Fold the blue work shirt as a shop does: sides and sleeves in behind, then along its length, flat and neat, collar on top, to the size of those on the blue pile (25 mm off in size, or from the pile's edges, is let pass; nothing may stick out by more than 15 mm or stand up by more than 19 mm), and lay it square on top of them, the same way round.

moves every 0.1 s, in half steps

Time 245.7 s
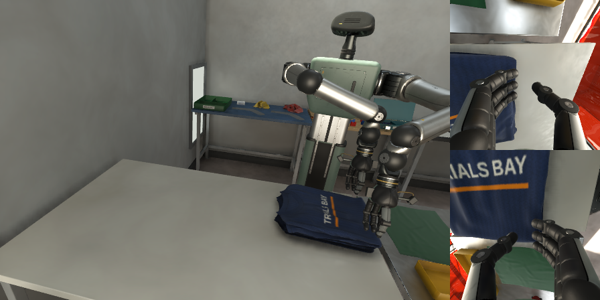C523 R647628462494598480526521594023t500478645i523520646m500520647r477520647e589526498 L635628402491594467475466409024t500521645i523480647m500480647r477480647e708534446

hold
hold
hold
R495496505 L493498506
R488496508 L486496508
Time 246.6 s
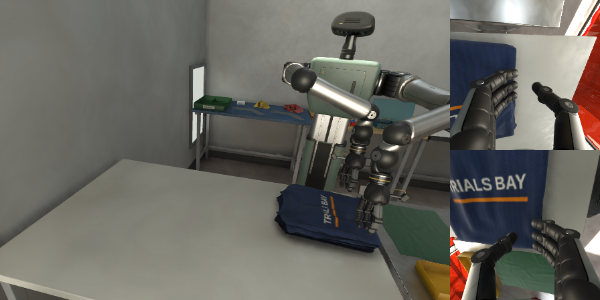C523 R641627465494598479526522594023t500478645i523520646m500520647r477520647e582525499 L630627403490594467475465410024t500521645i523480647m500480647r477480647e702534446

R443494528 L439494521
R441496528498500501500 L439496521498500499500
R441498528496500501500 L437496519496500501500e435496505
R441498528496500501500e450490516 L437496519e440500508
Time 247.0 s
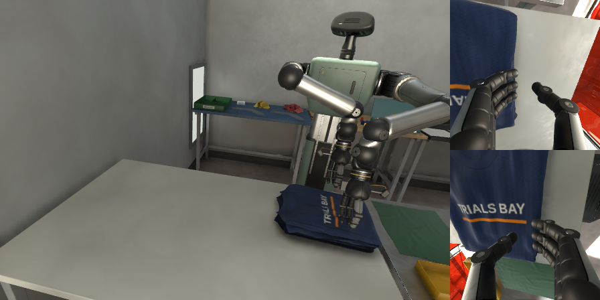C523 R627627472494597476526525593023t500478645i523520646m500520647r477520647e569523502 L615627408490593465475463410024t500521645i523480647m500480647r477480647e690534447

R442498530496500501500e449486518 L439496519498500501500e437504511
R443498528496500501500 L439500521498500501500e435504514
R442502530496500501500 L437502521e438512517
R441500528494500502500 L439500519496500501500e437510519
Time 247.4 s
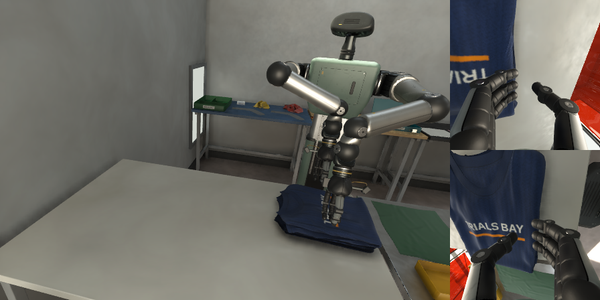C523 R615626478493596473526528593023t500478645i523520646m500520647r477520647e558521506 L601627411490593464475462411024t500521645i523480647m500480647r477480647e677535450

R441504528494500502500 L439502519
R444506530496500501500 L441504518
R445504527496500501500 L441504518498500501500
R447504527494500502500 L443506518
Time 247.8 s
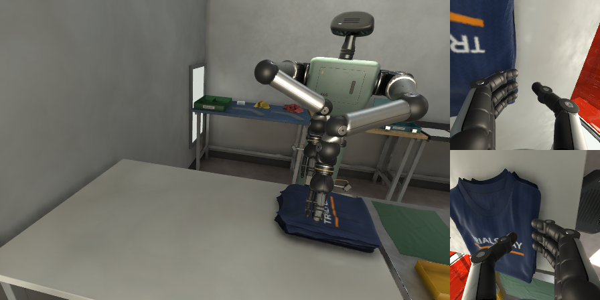C523 R602628484492595470526531591023t500478645i523520646m500520647r477520647e546521513 L587628415489592462475461411024t500521645i523480647m500480647r477480647e664537455

R454504523 L450506516498500501500
R465504518496500501500 L464504512
R477504513 L477502508498500501500
R488502509 L487500506
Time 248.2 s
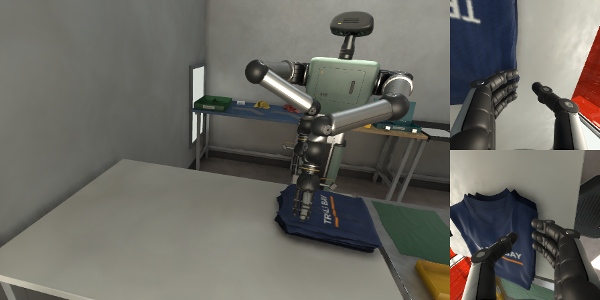C523 R594629488491594467526534590023t500478645i523520646m500520647r477520647e539522519 L579629417490592462475460412024t500521645i523480647m500480647r477480647e654538461

hold
R502498501 L502498501
hold
hold
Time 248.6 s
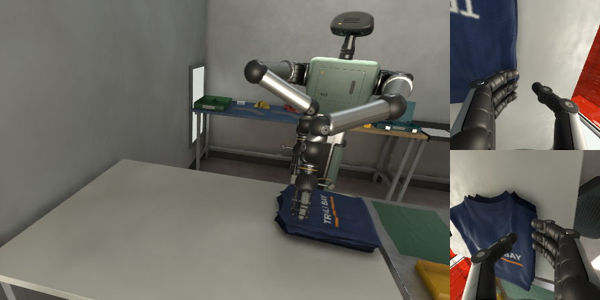C523 R593629489491594467526534590023t500478645i523520646m500520647r477520647e538522520 L577629418489592461475460412024t500521645i523480647m500480647r477480647e653538461

hold
hold
R504498501 L504498501
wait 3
R502502501
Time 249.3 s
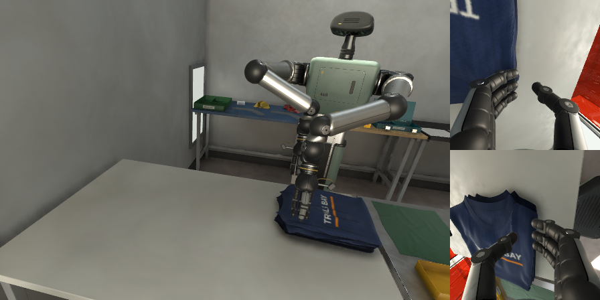C523 R593629489491594467526534590023t500478645i523520646m500520647r477520647e538522520 L578629417489592461475460412024t500521645i523480647m500480647r477480647e654538461

R503504503 L503502503
R503508503 L503506503
R504512505 L502508501
R502518506 L502510501
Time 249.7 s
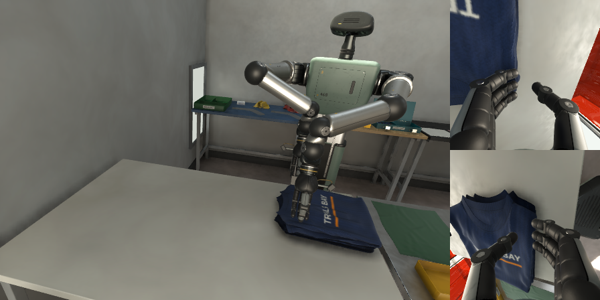C523 R593631489491594467526534590023t500478645i523520646m500520647r477520647e538523519 L578631417489592461475460412024t500521645i523480647m500480647r477480647e653539461

R502520506e501512498 L503514503
R501518504 L503514503
R503518503 L503512503
R503518503 L502512501
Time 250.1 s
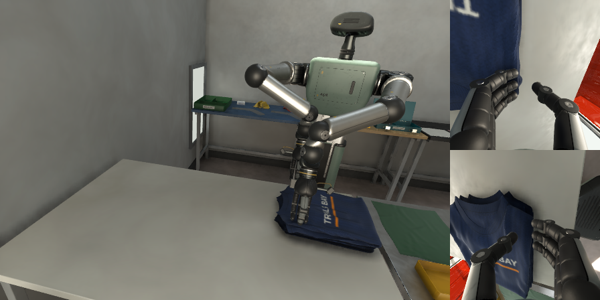C523 R593636490491594467526534590023t500478645i523520646m500520647r477520647e539526519 L578634418489592461475460412024t500521645i523480647m500480647r477480647e653541462

R502518501 L502512501
R502514499 L503512503
R502512499 L503512503
L502510501
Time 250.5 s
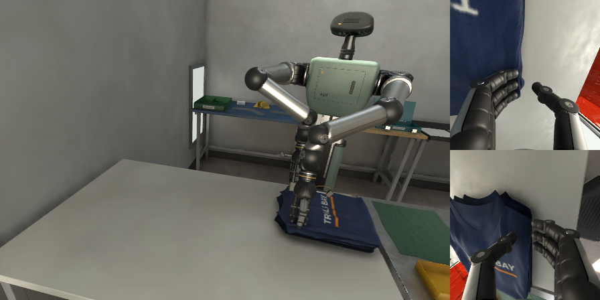C523 R593639489491594467526534590023t500478645i523520646m500520647r477520647e539529519 L578637418490592461475460412024t500521645i523480647m500480647r477480647e653543463

R502502501 L502506501
R502500499 L502502501
R501498498
R501498496 Lm500500499
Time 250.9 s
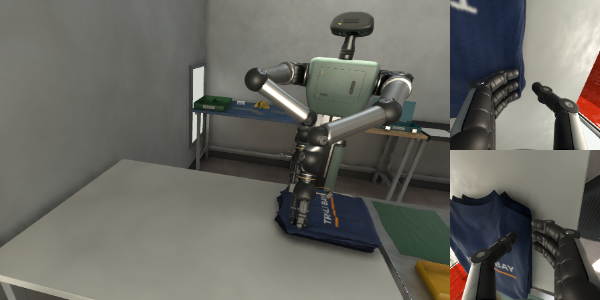C523 R593640489491594467526534590023t500478645i523520646m500520647r477520647e539530519 L578638418489592461475460412023t500521645i523480646m500480647r477480646e652544463

R500498494
R500498494 L502498499
R500498494 Lm500499500
R500498492 L502498499
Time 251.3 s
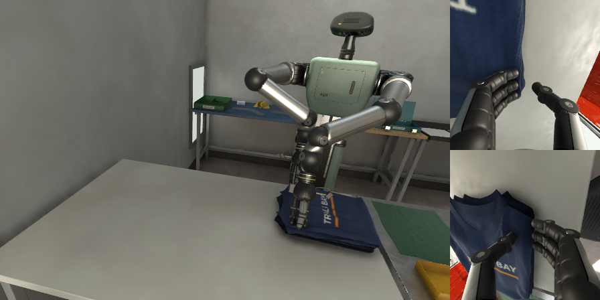C523 R593640487491594467526534590023t500478645i523520646m500520647r477520647e539530519 L578638417489592461475460412023t500521645i523480646m500480646r477480646e652544463

R500498492 L501498498
R500498492 L501500498
R499498490 L501500498
R500498492 L501498498
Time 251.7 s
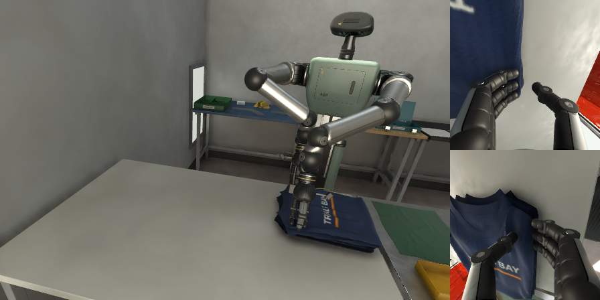C523 R592640485491594467525534590023t500478645i523520646m500520647r477520647e539529519 L577639416490592461475460412023t500521645i523480646m500480646r477480646e651544464

R500498494 L501498498
hold
R502500499
R502500499
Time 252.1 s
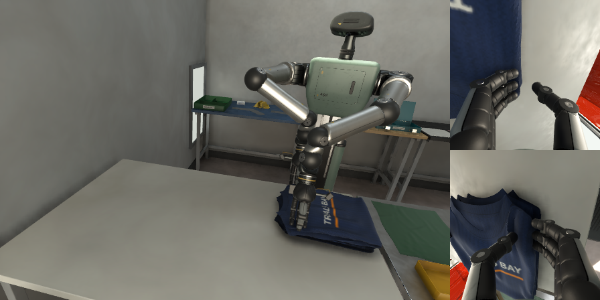C523 R592640484491594467526534590023t500478645i523520646m500520647r477520647e539529519 L577639416490592461475460412024t500521645i523480646m500480646r477480646e651544464

hold
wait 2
L502500501i500500501
L502502501
R501498502 L502506501
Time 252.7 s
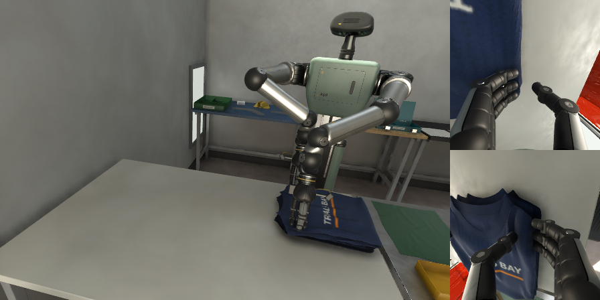C523 R592640484491594467526534590023t500478645i523520646m500520647r477520647e539529519 L577639416490592461475460412024t500521645i523480647m500480646r477480646e651544464

L502508501
L502508501
R502498501 L503506503
R502496501 L502504501i500499500m500500501
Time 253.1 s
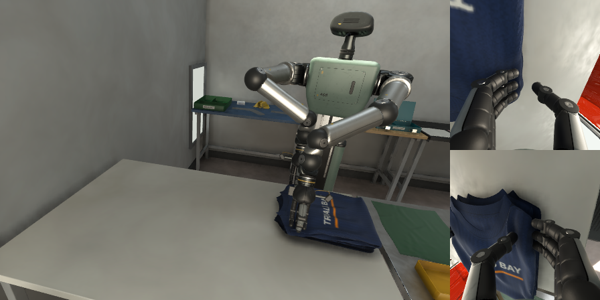C523 R592640484491594467526534590023t500478645i523520646m500520647r477520647e539529519 L577640416489592461475460412023t500521645i523481647m500480646r477481646e650545465

R503494503
R502492508 L502496501r500499501
R503488510 L504486501i500498500r500498501
R502480506 L504474501
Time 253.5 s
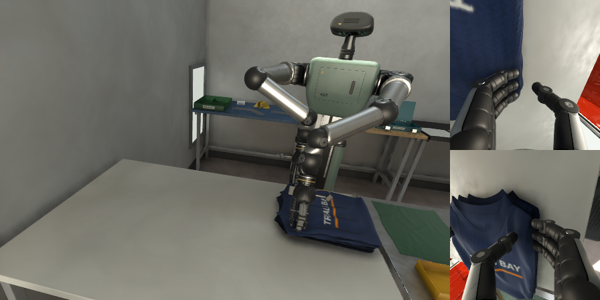C523 R592638485491594467526534590023t500478645i523520646m500520647r477520647e538528519 L577639416490592461475460412023t500521645i523480647m500480647r477480647e651545464

R503474503502500499500 L503464503m500499500r500499500
R504470501 L505462503
R504468499502500501500 L504464501i500501500
R503470495504500501500e505472496 L505470503r500501500
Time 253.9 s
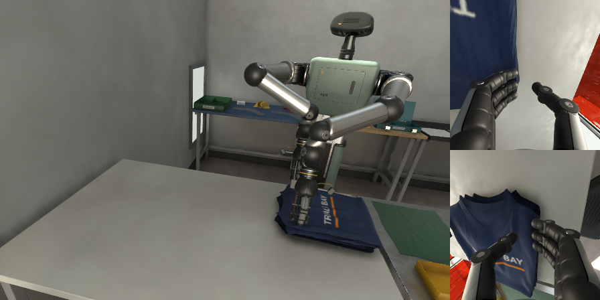C523 R593632485491594468526533591023t500478645i523520646m500520647r477520647e538524519 L577632416489592461475460412024t500521645i523479647m500480647r477479647e653541462

R504470491506500498500 L505472503
R503476489 L507476502
R502482491502500499500 L507482502
R502486493 L505486503
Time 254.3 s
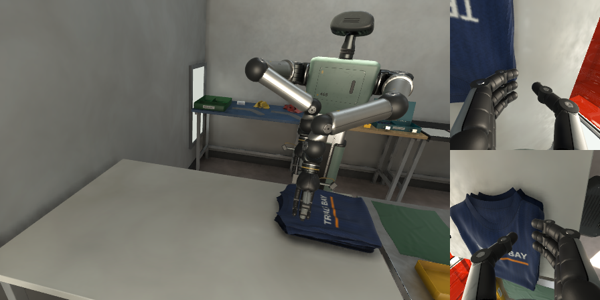C523 R593627483492595471526530592023t500478645i523520646m500520647r477520647e539519519 L578627416489592461475460412024t500521645i523480647m500480647r477480647e654537461

R503490495502500499500 L503490503
hold
hold
hold
L503498503
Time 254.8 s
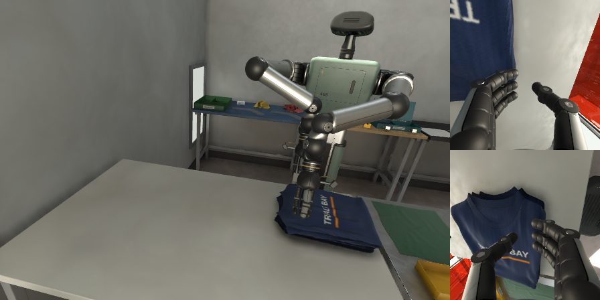C523 R593626482493596472526529592023t500478645i523520646m500520647r477520647e539519519 L578626416489592461475460412024t500521645i523480647m500480647r477480647e654537460

R505498503 L505498503 B501499500
R507498504 L507498504 B502497500
R509500504 L509498504 B503496501
R511500503 L511498503 B503495501
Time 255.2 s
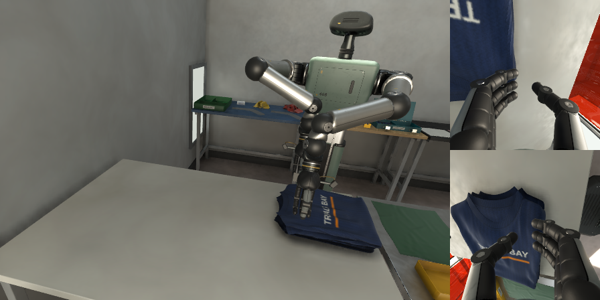C523 R593626482493596472526529592023t500478645i523520646m500520647r477520647e538519518 L578626416489592461475460412024t500521645i523480647m500480647r477480647e655537459

R516498504 L514498505 B504494501
R519498507 L516498506498502501500 B505492502
R519498507 L519498507 B505491502
R521500507501502502500 L521498507 B506491502
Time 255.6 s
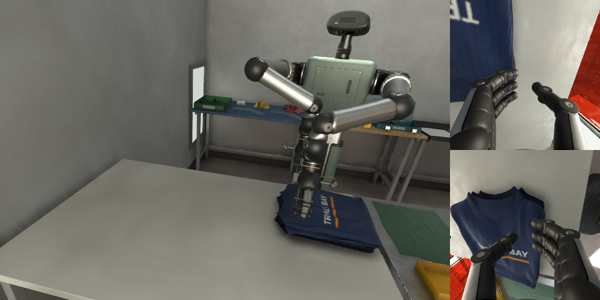C523 R593626482493596472526529592023t500478645i523520646m500520647r477520647e537519515 L578626416489591460475459412024t500521645i523480647m500480647r477480647e655537457

R522500506 L521498509 B507490502
R527498507 L525498508 B507489502
R527498507 L525500508502502499500 B507488502
R527498509500502500500 L525498510 B508487503
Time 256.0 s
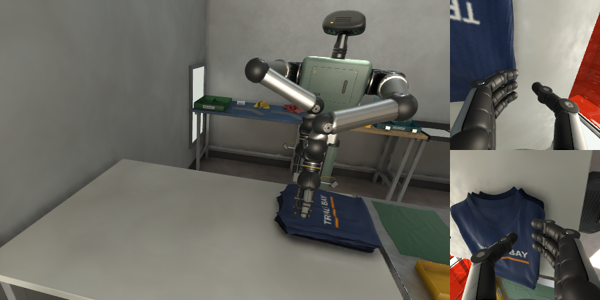C523 R593626482492596472525529592023t500478645i523520646m500520647r477520647e538520510 L579626416489591461475460412024t500521645i523480647m500480647r477480647e656536453

R527498509 L525498510 B509487503
R527500509 L525498508 B509487503
R529500509 L527498509500502500500 B509486503
R529498509500502500500 L527498509 B509486503
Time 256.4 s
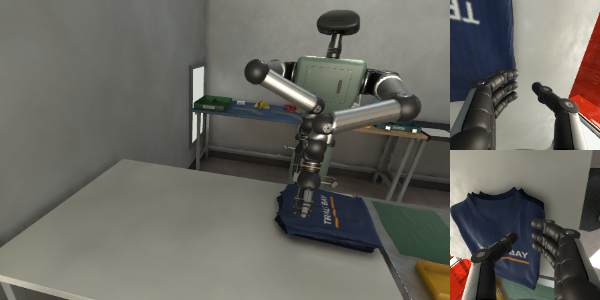C523 R593626482492596472525529592023t500478645i523520646m500520647r477520647e537520505 L578626416489591461475460412024t500521645i523480647m500480647r477480647e656536450

R530498511 L527498509 B509486503
R529498509 L527498509 B509486503
R529498509 L529498509500502500500 B509486503
R529498509498502501500 L525498510 B509487502
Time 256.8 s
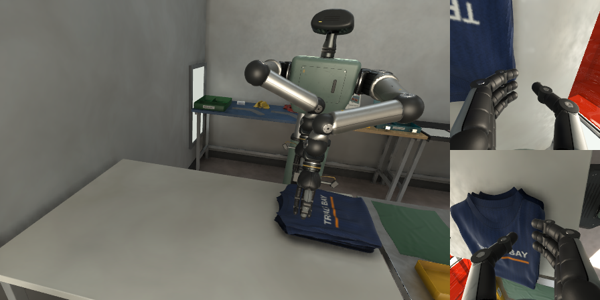C523 R593626482492596472525529592023t500478645i523520646m500520647r477520647e537521500 L579626416489591461475459412024t500521645i523480647m500480647r477480647e656536447

R527500507 L525500508 B508488502
R527500507 L525498508 B508488503
R525498510 L524498510500502500500 B508488503
R523498508500502500500 L521498509 B507489502
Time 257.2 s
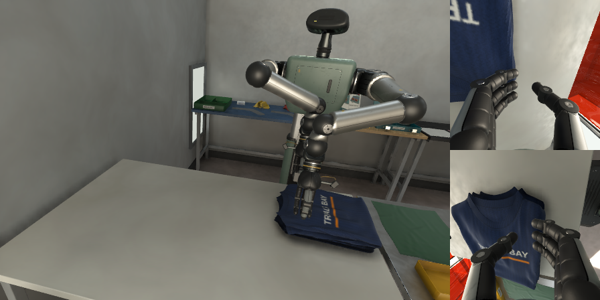C523 R593626482492596472525529592023t500478645i523520646m500520647r477520647e537522495 L579626416489591461475459412024t500521645i523480647m500480647r477480647e656536445

R521498507 L519498507 B506490502
R519498507 L517498508 B506491502
R519498507 L516498506e512492497 B505492502
R514500506e514496496 L514498505e508494498 B504493501
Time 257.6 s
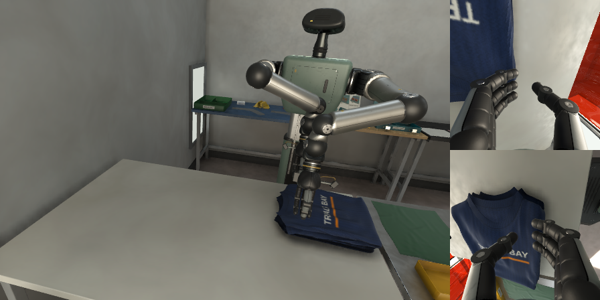C523 R593626482492596472526529592023t500478645i523520646m500520647r477520647e537523493 L579627416489591461476460412024t500521645i523480647m500480647r477480647e656535444

R512498505 L512498505 B504494501
R510498506 L508498506 B504495501
R507500504 L505498505500502500500 B502496501
hold
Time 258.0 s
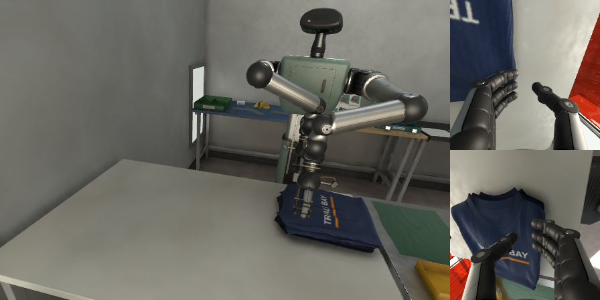C523 R593626482492596472525529592023t500478645i523520646m500520647r477520647e538522492 L578627416489592461475460412024t500521645i523480647m500480647r477480647e656535443

R503498503
hold
R501498502 L502498501
hold
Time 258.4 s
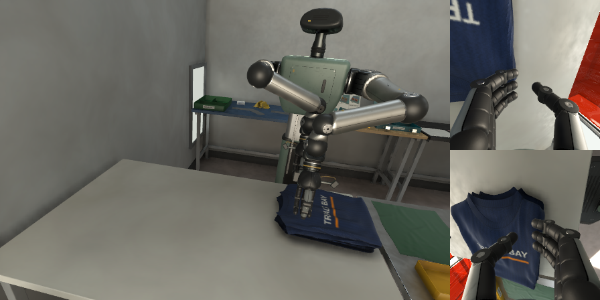C523 R594626482492596472525529592023t500478645i523520646m500520647r477520647e538522491 L579626416489591461475460412024t500521645i523480647m500480647r477480647e656535443

hold
hold
hold
Rt500497500i500503500m500503500r500503500e496494501 L501498504502500499500t500503500i500497500m500498500r500497500
R499500504502500499500t500494500i500507500m500507500r500506500e504484501 L501500504504500499500t500507500i500494500m500494500r500493500
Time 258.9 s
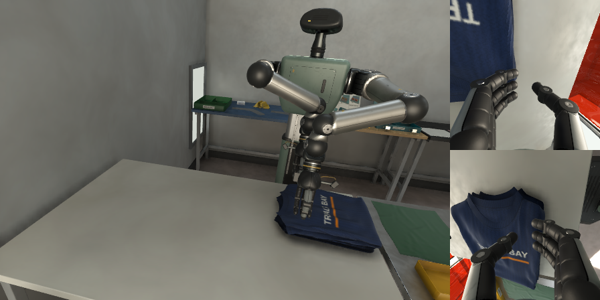C523 R593626482492596472525529592024t500478645i523520646m500520647r477521647e538521492 L579626416489592462475460412025t500522645i523480647m500479647r477480647e656535443

R499502504t500491500i500509500m500510500r500509500e502482501 L499500502508500498500t500510500i500491500m500491500r500490500
R499502504504500499500t500491500i500508500m500509500r500508500e494490502 L499500502514500496500t500511500i500489500m500489500r500489500
R495504505506500498500e492494502 L499502504517500495500t500512500i500488500m500489500r500489500
R495504505508500498500i500503500e488500503 L498504507519500495500t500511500i500489500m500490500r500490500
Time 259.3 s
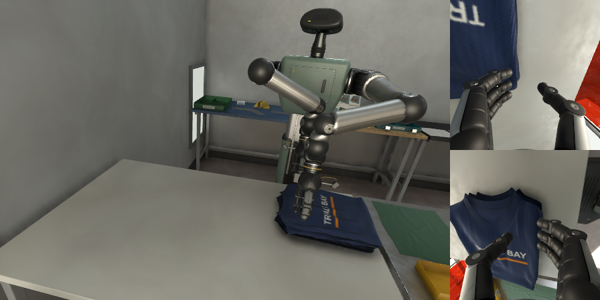C523 R593627483493596475526526593043t500469645i523530647m500530647r477530647e539518492 L579627417491595470474469408047t500533645i523468647m500468647r477468647e654535444

R497506505508500498500 L498506509521500494500
R498504507508500498500 L500504506523500494500
R498504507508500498500 L500504506523500494500e466492505
R498506507508500498500 L500506506523500494500e460486507
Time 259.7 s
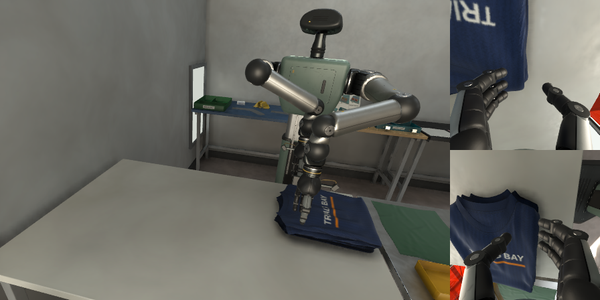C523 R593628484494598481526520594046t500467645i523531647m500531647r477530647e536520492 L579629418496599487473487405061t500540645i523461647m500462647r477462647e649535444

R498506507506500498500 L499506504523500494500e453480509
R498506507506500498500 L500508506523500494500
R497506505508500498500 L500504506521500494500e450488514
R497506505508500498500 L502506508521500494500
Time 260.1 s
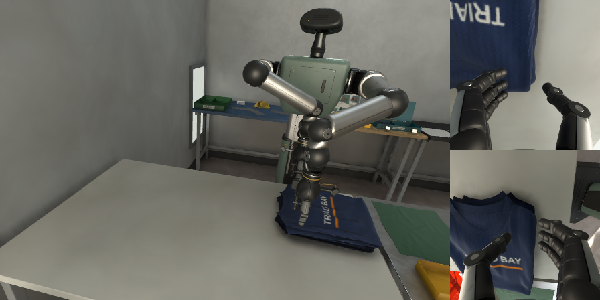C523 R592630484496599486526515595046t500467645i523531647m500531647r477530647e534521493 L579631419501600505473505404061t500540645i523461647m500462647r477462647e640531446

R498504507506500498500 L499502504517500495500e447500517
R498502507504500499500 L500504506514500496500
R499500502504500499500 L499500504508500498500
R501500502 L501500504506500498500e470500510
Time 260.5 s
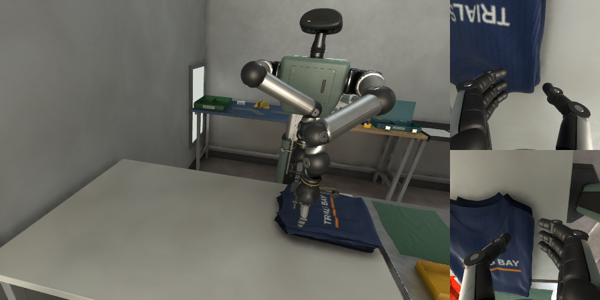C523 R592631485497599490526511596046t500467645i523531647m500531647r477530647e532522493 L579632420504599515473516405061t500540645i523461647m500462647r477462647e632532449

hold
hold
hold
hold
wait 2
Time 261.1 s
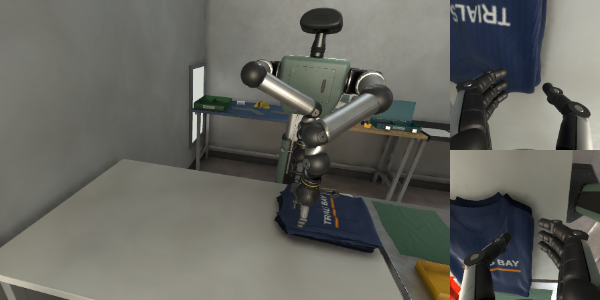C523 R592631485497599490526510596046t500467645i523531647m500531647r477530647e532522493 L579632420504599517473517405061t500540645i523461647m500462647r477462647e630531450

L504500505
hold
hold
hold
R499500502 Lt500503500i500497500m500496500r500496500
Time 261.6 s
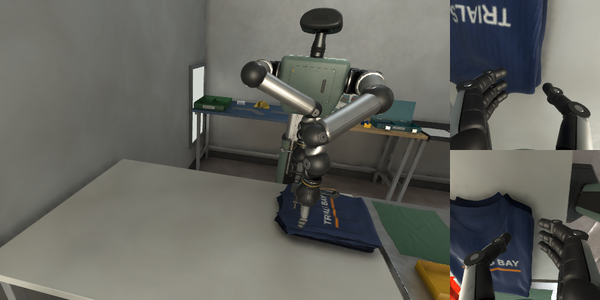C523 R592631485497599490526510596046t500467645i523531647m500531647r477530647e532522493 L579632420504599517473517405061t500540645i523461647m500462647r477462647e631531450

R499502502 Lt500507500i500493500m500493500r500493500
R501506502 L502500506t500510500i500490500m500490500r500490500
R501508502 L502504506t500512500i500489500m500489500r500489500
R501512502 L502506508t500512500i500489500m500488500r500489500
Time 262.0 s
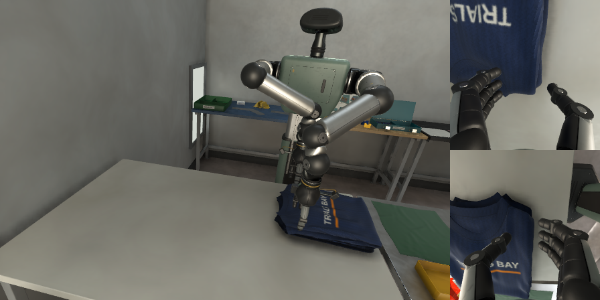C523 R592633485497599490526510596046t500467645i523531647m500531647r477530647e532523493 L579633420504599517473517405083t500551645i523450647m500450647r477450647e631531450

R501512502 L502508508t500511500i500490500m500490500r500490500
R501514502 L502510508
R501514502 L502512508m500497499
R501514502 L502512508r500499499
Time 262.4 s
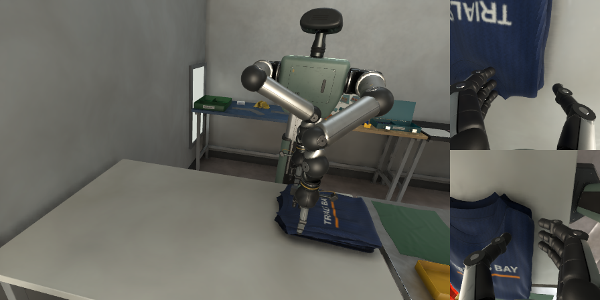C523 R592636485497599490526511596046t500467645i523531647m500531647r477530647e533525493 L580636421504599517473517405098t500559645i523442647m500443647r477442647e632533450

R501514502 L503514510
R499514502 L503516510
R499512502 L503516510
R501512502 L503514510
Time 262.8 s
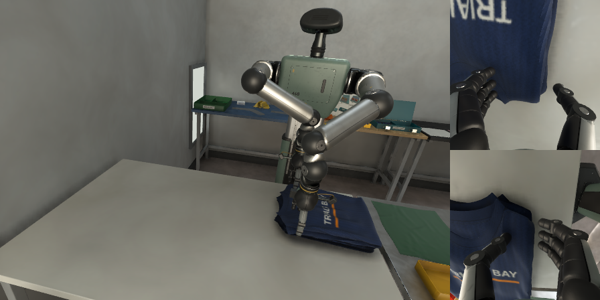C523 R592640485497599490526511596046t500467645i523531647m500531647r477530647e533528493 L580639423504599517473517405100t500559645i523442647m500442646r477442646e632535449

R501510504 L503512510
R501506504 L502508508
R501502502 L502506506
hold
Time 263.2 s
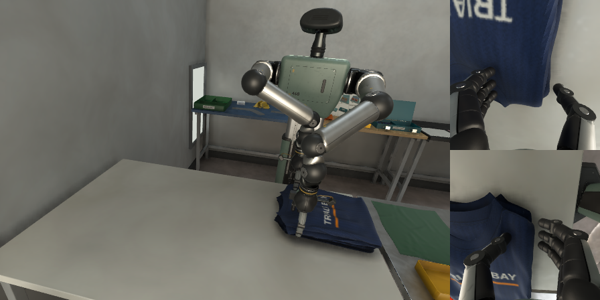C523 R592641485497599490526511596046t500467645i523531647m500531647r477530647e534529492 L580642424504599517473517405100t500559645i523442647m500442646r477442646e632536449

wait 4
L501496502
hold
hold
hold
R500498500t500504500i500497500m500496500r500496500 L501498504
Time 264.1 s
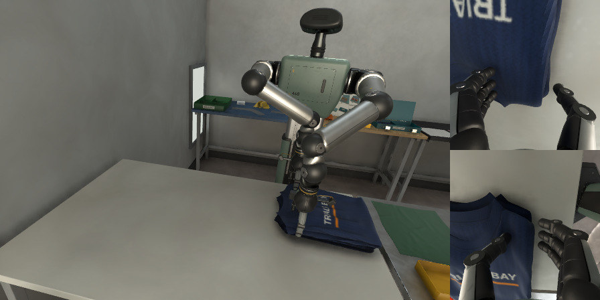C523 R592641485497599490526511596046t500467645i523531647m500531647r477530647e534529492 L580641423504599517473517405100t500559645i523442647m500442646r477442646e632536450

R499498498t500507500i500493500m500492500r500492500 L502498506
R499498498498502499500t500510500i500490500m500489500r500489500 L503498510
R499500498t500511500i500490500m500494500r500494500 L501498512
R499500498498500501500t500505500i500495500m500494500r500494500 L502498514
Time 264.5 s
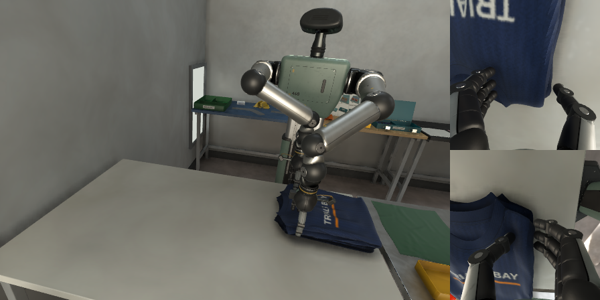C523 R592641484497599489527511596028t500476645i523522647m500522647r477521647e533529493 L580641425504599517473517405100t500559645i523442647m500442646r477442646e633536449

R499498498t500501500i500499500m500498500r500499500 L504498515
R499498498t500509497i500496499m500493498r500493498 L504498515
R499498498498500501500t500517494i500491498m500490497r500490497 L502498516
R499498496t500517493i500491497m500490497r500490497 L502498516
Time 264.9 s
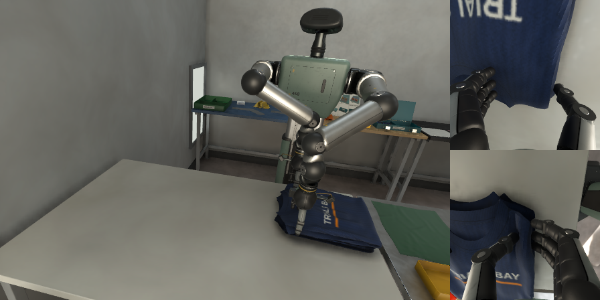C523 R591641483497599488527512596014t500483643i523517646m500516646r477515646e533529493 L581641428504599517473517405100t500559645i523442647m500442646r477442646e636536448

Rt500510496i500494498 L504498514
R499498498498500501500t500502500i500498500m500497500r500498500 L504498514
R498500499t500498502i500501501m500499500r500501501 L503498512
R498500499t500497502i500502501 L501498510
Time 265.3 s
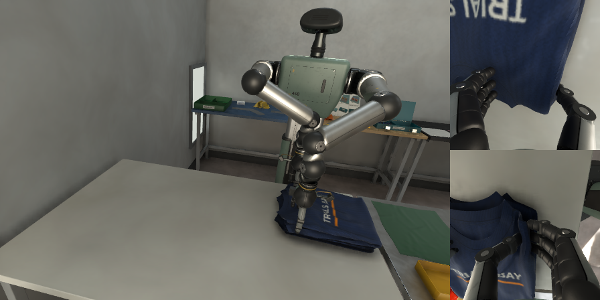C523 R591641482496599487527513595006t500489642i523512645m500513645r477511645e533529493 L581641430504599517473517405100t500560645i523442647m500442646r477442646e638535447

R499498498t500497502i500502501m500500501r500501501
Rt500497502r500501501 L501498504
R500498500498500501500r500501501
Rt500498501
